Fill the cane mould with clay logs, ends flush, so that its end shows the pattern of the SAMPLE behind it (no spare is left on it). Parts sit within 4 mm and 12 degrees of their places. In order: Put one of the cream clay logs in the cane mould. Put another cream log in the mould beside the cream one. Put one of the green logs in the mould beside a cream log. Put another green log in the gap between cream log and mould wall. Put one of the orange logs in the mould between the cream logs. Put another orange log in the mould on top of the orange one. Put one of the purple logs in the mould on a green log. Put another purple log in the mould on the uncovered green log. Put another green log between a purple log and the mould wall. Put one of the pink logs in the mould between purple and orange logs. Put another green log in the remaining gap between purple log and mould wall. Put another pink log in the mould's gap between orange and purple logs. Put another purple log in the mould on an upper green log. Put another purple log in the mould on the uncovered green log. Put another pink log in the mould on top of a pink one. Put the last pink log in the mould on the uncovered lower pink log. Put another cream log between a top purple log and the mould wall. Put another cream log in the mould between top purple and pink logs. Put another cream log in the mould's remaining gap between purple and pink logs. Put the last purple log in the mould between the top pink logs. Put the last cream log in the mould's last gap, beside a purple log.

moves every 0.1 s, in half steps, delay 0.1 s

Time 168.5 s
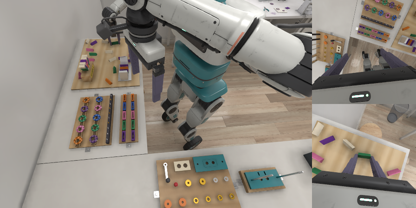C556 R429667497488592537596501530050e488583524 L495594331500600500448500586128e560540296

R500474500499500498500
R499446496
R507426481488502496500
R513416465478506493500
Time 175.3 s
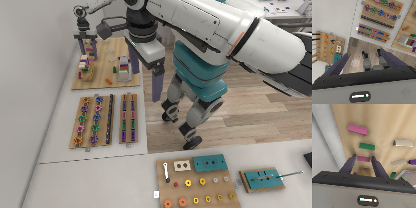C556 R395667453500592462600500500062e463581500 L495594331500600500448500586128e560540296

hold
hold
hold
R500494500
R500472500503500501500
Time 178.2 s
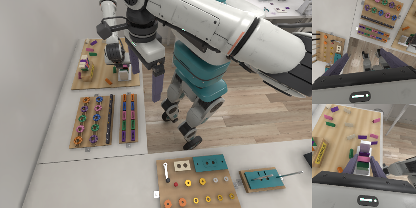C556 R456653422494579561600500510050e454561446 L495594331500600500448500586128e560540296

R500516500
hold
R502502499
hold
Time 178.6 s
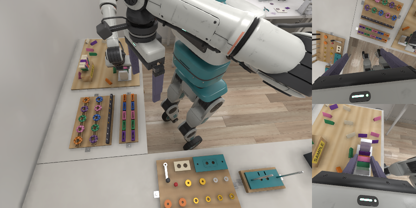C556 R456655422494579561600500510050e453563445 L495594331500600500448500586128e560540296

hold
R500500500500500500513
hold
hold
hold
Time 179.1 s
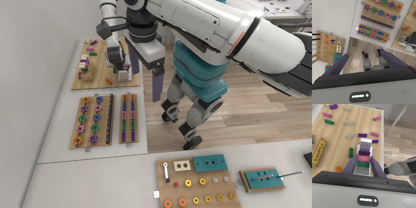C556 R456655422494579561600500510061e453563444 L495594331500600500448500586128e560540296

R500496500
R498472501
R490450507499500498500
R464448526494502499500
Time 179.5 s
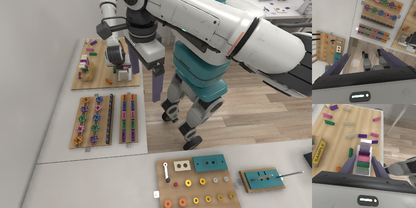C556 R456653422494579561600500510063e454562445 L495594331500600500448500586128e560540296

R436460545493504500500
R422480556492506498500
R417498560490506499500e504498574
R414508559490504499500e504504564
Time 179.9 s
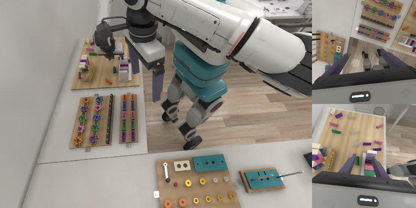C556 R444644430496583556600500507063e454558460 L495594331500600500448500586128e560540296

R414512559490504499500e504512557
R416518558491504501500e503528555
R416522558489504502500e502536549
R417524560489504502500e502532539
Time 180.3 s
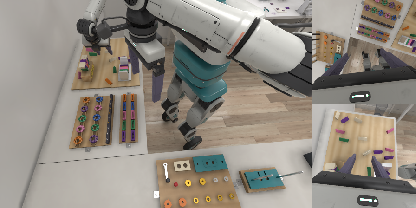C556 R425647443499587550600499503063e455561473 L495594331500600500448500586128e560540296

R418526557489504502500e501536531
R419530556489504502500e497542521
R421532555491504501500e498532508
R433532544492502503500
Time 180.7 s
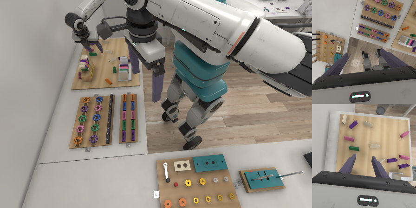C556 R407653456501591542600499500063e455569480 L495594331500600500448500586128e560539296

R451528530494502502500
R474516515
R492506503
hold
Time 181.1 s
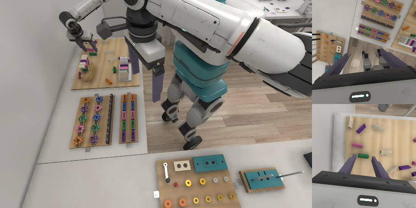C556 R396658463502592538600499497063e454574479 L495594331500600500448500586128e560540296

hold
R500522500
R500544500
R500540500
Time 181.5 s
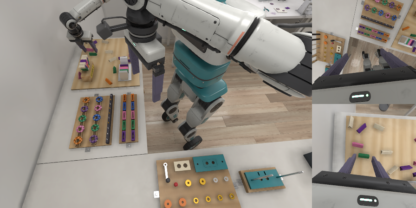C556 R396660463501592538600500498063e454574479 L495594331500600500448500586128e560540296

R497524499
R500512500
hold
R500500500
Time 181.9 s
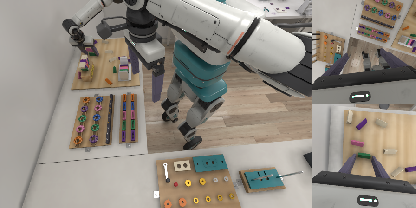C556 R396667463501592538600500498063e453577477 L495594331500600500448500586128e560540296

hold
R500498500500500500483
hold
R500500500
hold
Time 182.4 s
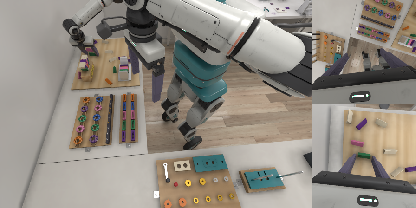C556 R396667463501592538600500498060e453577477 L495594331500600500448500586128e560540296

hold
hold
R500496500
R500472500
R502444499496500501500
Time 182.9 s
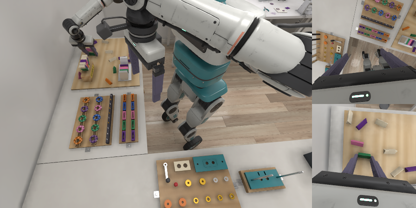C556 R396666463501592538600500498050e453577477 L495594331500600500448500586128e560540296

R514420493484498501500
R528410484472496502500
R546414475466496499500
R562426466465496497500
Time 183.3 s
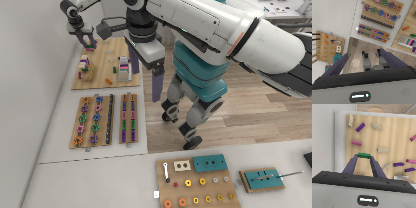C556 R400648461499597524600501500050e458570489 L495594331500600500448500586128e560540296

R573440459463496498500
R583454455462496497500
R588468451462496497500
R588480449462496497500
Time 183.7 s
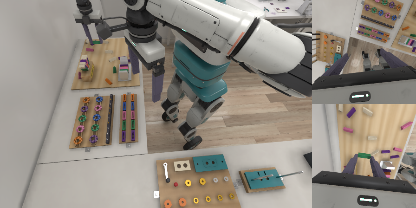C556 R417636452499600496600501503050e468571506 L495594331500600500448500586128e560540296

R592492446463496495500
R592500446463496495500
R591512449461496495500
R589526450461496495500
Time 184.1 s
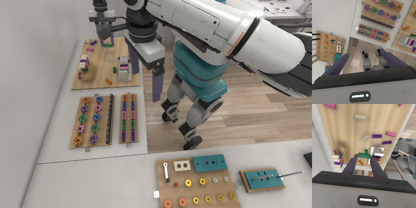C556 R436634441501595469600501506050e480578519 L495594331500600500448500586128e560540296

R583544452461496495500e569544538
R572558460463494495500e566542531
R547562474472496497500e549528520
R526558485482498498500e524510508
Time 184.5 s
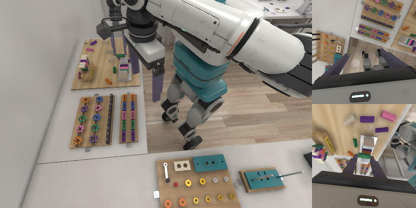C556 R453644431505583444600501510050e495587528 L495594331500600500448500586128e560540296

R511540495e509508503
Re500502500
hold
R501500502500500500500
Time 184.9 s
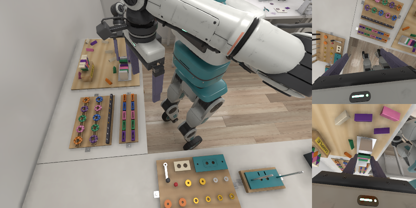C556 R455651430506580440599500510050e498589529 L495594331500600500448500586128e560540296

hold
R500500500
R500502500
R500514500
R500526500
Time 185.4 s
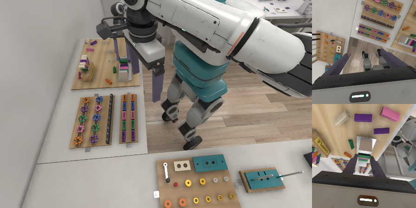C556 R455651430506580440599500510050e499589529 L495594331500600500448500586128e560540296

R500524500
R500516500e494490499
R500508500e498490501
hold
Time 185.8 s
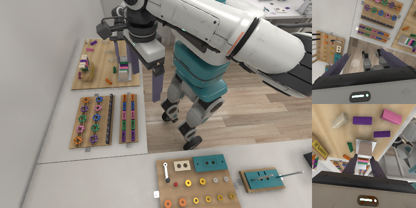C556 R455655430506579440599500510050e498587529 L495594331500600500448500586128e560540296

hold
hold
R498500501500500500513
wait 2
R500500500
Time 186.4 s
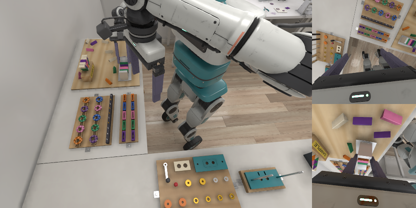C556 R455656430506579440599500510050e497587529 L495594331500600500448500586128e560540296

hold
hold
R500484500
R500456500
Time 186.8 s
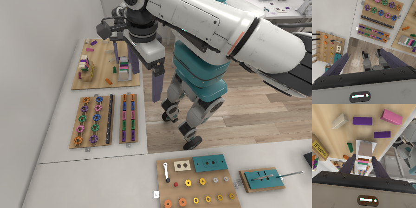C556 R455655430506580440599500510063e497587529 L495594331500600500448500586128e560540296

R488440511
R464442526503502501500
R441460544506504498500
R422482556509506499500
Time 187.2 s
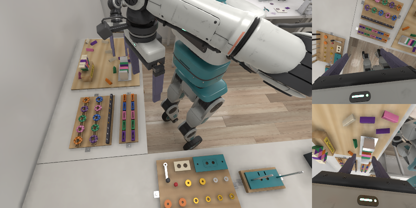C556 R450643434505580441600500509063e499587529 L495594331500600500448500586128e560540296

R416498561510508501500
R414506562510508501500
R413512565510508501500
R413516565511508502500
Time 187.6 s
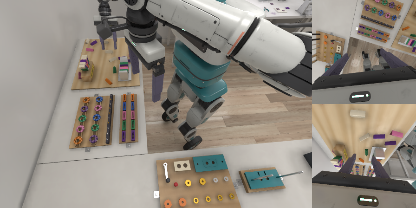C556 R431643448502584446600499503063e493585527 L495594331500600500448500586128e560540296

R412516563511508502500
R414520562510508501500
R414522562512508499500
R415526564513508501500
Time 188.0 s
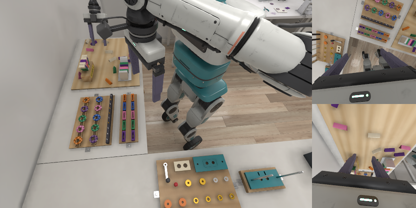C556 R412647462500588452600499498063e484581521 L495594331500600500448500586128e560540296

R417530562511508502500e445482450
R417534562510508501500e437482438
R426536554511508502500e439494437
R444542539e451514444
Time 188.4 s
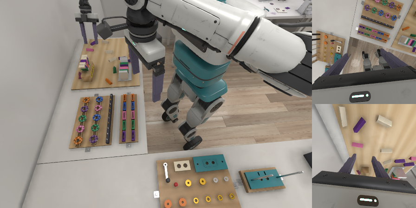C556 R396652473498591458600499493063e471577510 L495594331500600500448500586128e560539296

R466534525506502501500
R486518512
hold
hold
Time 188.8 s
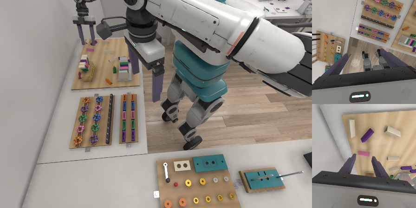C556 R388659479497592462600500491063e463580500 L495594331500600500448500586128e560540296

hold
hold
R499524503
R499542503
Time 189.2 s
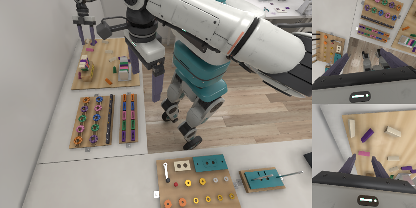C556 R388659479496592462600500491063e463580501 L495594331500600500448500586128e560540296

R498540501
R498526501
R500512500
hold
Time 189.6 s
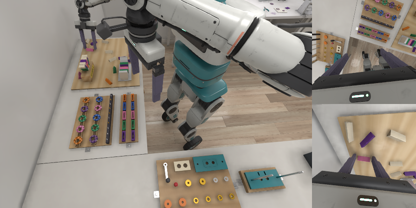C556 R388667480497592462600500491063e462584498 L495594331500600500448500586128e560540296

hold
R500500500500500500483
hold
hold
hold
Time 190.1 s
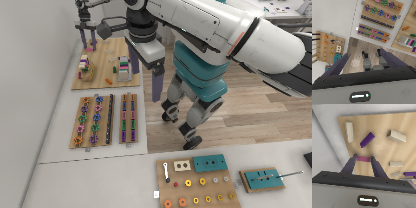C556 R388667480497592462600500491050e462584498 L495594331500600500448500586128e560540296

hold
hold
R500484500
R500458500
R503432498
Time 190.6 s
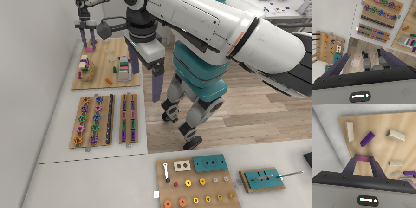C556 R388664480497592462600500491050e462583499 L495594331500600500448500586128e560540296

R510416493502500499500
R526424481509498499500
R548448464519496497500
R563468451527496497500
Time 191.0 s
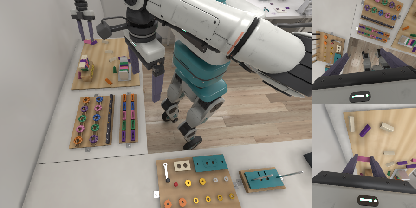C556 R392648477497594467600500491050e467576505 L495594331500600500448500586128e560540296

R569478445531494496500
R574484441534492497500
R576488440534492497500
R574490441534494497500
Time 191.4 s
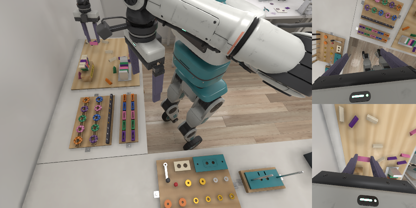C556 R407643465499600491600501496050e472573511 L495594331500600500448500586128e560540296

R574492441534494497500
R576492440532494498500
R577494442532494498500
R575498443532494498500
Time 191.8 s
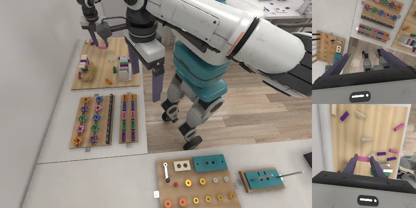C556 R424642452499599517600501501050e467569504 L495594331500600500448500586128e560540296

R574500441533494500500e456462409
R574502441533494500500
R574504441533494500500
R574508441532496501500e471478373
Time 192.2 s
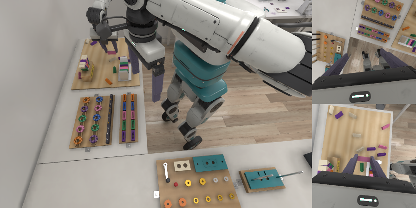C556 R440642439497591542600500506050e458561485 L495594331500600500448500586128e560539296

R572516443530496502500e480486365
R562526452524496501500e488504381
R538540470514498500500
R516542487
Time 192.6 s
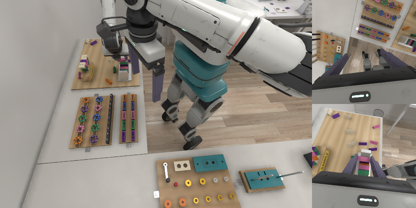C556 R455646428494580560600500510050e453559457 L495594331500600500448500586128e560539296

R505524497
hold
hold
hold
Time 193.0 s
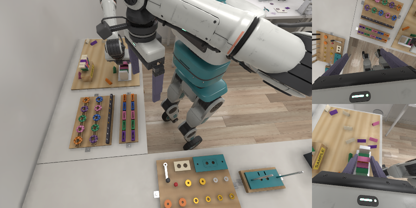C556 R456651427494579561600500509050e453562452 L495594331500600500448500586128e560539296

R498514501
R498526501500498500500
R498524501
R500516500
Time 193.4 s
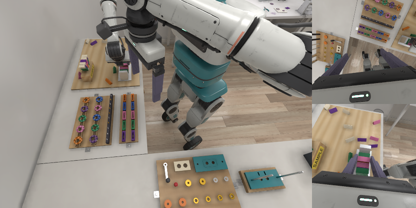C556 R456653427494579561600500510050e452564452 L495594331500600500448500586128e560539296

hold
R500502500
hold
hold
R500500500500500500513
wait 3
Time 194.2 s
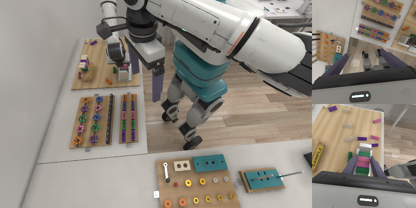C556 R456655427494579560599500510050e452565451 L495594331500600500448500586128e560539296

hold
hold
R498486501
R495460503
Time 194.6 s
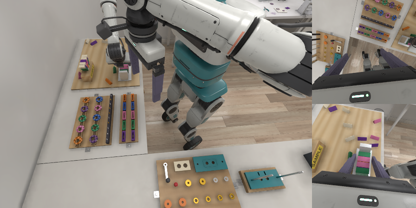C556 R456655427494579560599500510063e452565451 L495594331500600500448500586128e560539296

R482446519494494499500
R457454548489484498500
R438472570483478497500
R431488577481476496500
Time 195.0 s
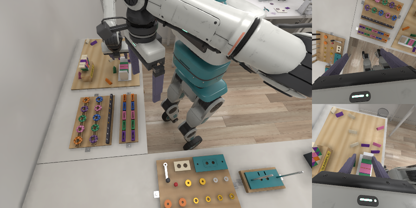C556 R449645434490583555598500518063e453559463 L495594331500600500448500586128e560539296

R428500576479476494500
R429506574481474493500
R430508575484474494500
R430512575483474492500e551554598
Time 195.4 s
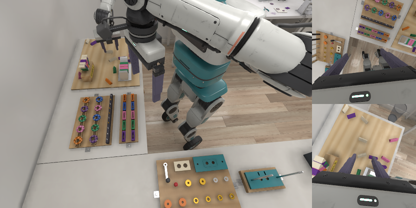C556 R435645449486590540594500534063e461563492 L495594331500600500448500586128e560540296

R430514575483474492500e551560584
R431516577483474492500e545544561
R432518574484474491500e539524544
R432518574483474489500
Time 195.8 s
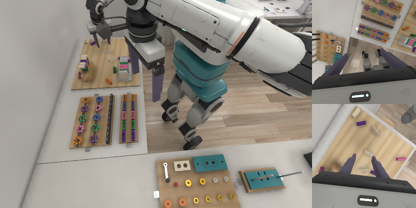C556 R418649468486596522584500554063e472573510 L495594331500600500448500586128e560540296

R430518572483474489500
R432522571485474488500
R435524569487476487500
R438524565488476489500
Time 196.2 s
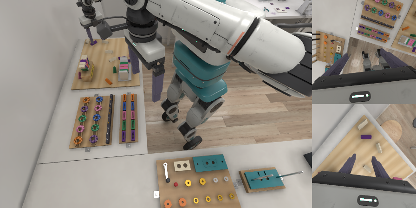C556 R403653484493599508573500569063e474576513 L495594331500600500448500586128e560540296

R442524558491478489500
R451524549493484493500
R461522535496490498500
R479512516
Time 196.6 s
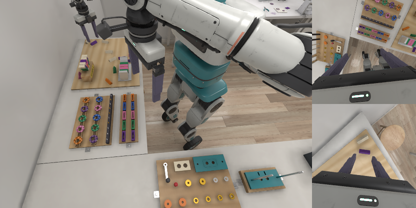C556 R391658497500600500563500578063e466577504 L495594331500600500448500586128e560540296

hold
hold
hold
R498524501501502497500
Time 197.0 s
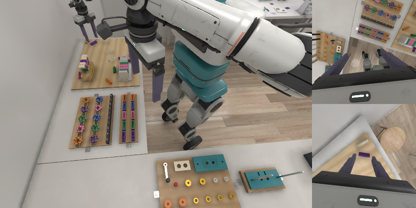C556 R389659497499600500562501579063e464578501 L495594331500600500448500586128e560540296

R499544503
R500540500
R500524500
R500512500
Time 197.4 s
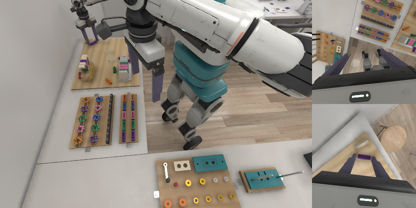C556 R389666498501600500563499578063e462581498 L495594331500600500448500586128e560540296

hold
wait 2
R500500500500500500483
hold
hold
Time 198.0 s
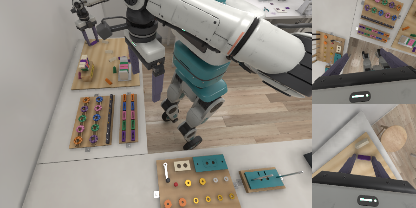C556 R389668498501600500563500578063e462581498 L495594331500600500448500586128e560540296

hold
hold
hold
R500494500
R500468500
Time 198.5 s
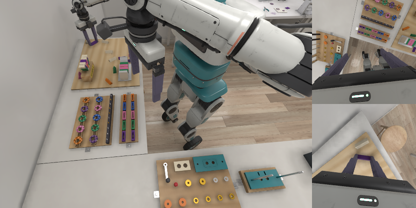C556 R389667498501600500562500578050e462581498 L495594331500600500448500586128e560540296

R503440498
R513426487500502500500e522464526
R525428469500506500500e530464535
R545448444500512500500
